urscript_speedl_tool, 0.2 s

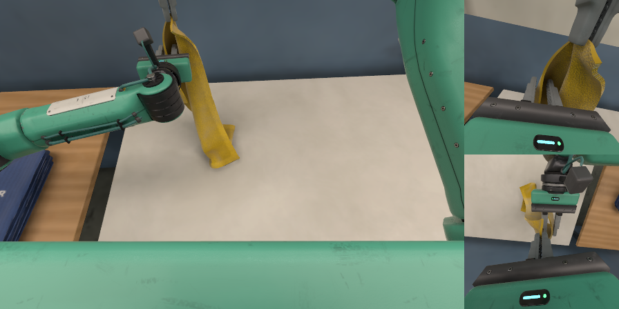R -130 238 502, 0 100 -1, -94 0 -35, 3. L -162 337 527, -13 15 98, 99 0 13, 22. Base. Head 0 57. Camera 665, 0 84 54, 100 0 0

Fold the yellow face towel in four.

speedl(in_tool([0.000, 0.000, 0.000, 0.00, 0.00, 0.00]), a=5) # right
rq_move(243) # right
speedl(in_tool([-0.092, -0.004, 0.026, 0.00, 0.02, 0.01]), a=5) # left
rq_move(204) # left
set_base([0.000, 0.000, 0.00])
set_head([0.00, 0.00])
